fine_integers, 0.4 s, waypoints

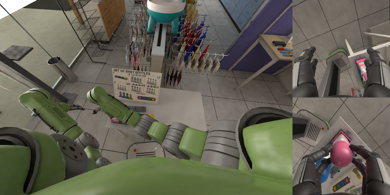R 388 232 155, 0 0 -100, 84 54 0, 38, tips 19 -26 146, 18 27 146, -18 28 146, -18 -28 146. L 354 472 215, 0 0 -100, 83 -56 0, 126, tips 18 74 147, 18 -74 147, -18 -74 147, -18 74 147. Base. Camera 100 -2 849, 50 -4 -87, -8 -100 0
38830,23221,15517,15086,27531,7,3784,1878,-2644,14600,1842,2740,14589,-1842,2831,14632,-1842,-2770,14610,35421,47200,21545,27775,14661,68,12610,1842,7400,14658,1842,-7406,14655,-1842,-7406,14654,-1842,7407,14654,0,0,0

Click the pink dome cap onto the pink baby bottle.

38804,23242,14852,15087,27529,-12,4096,1901,-2862,14619,1842,2862,14597,-1842,2951,14641,-1842,-2901,14626,35390,47167,21566,27775,14661,79,12610,1842,7400,14657,1842,-7407,14654,-1842,-7407,14654,-1842,7407,14654,1,-2,-2
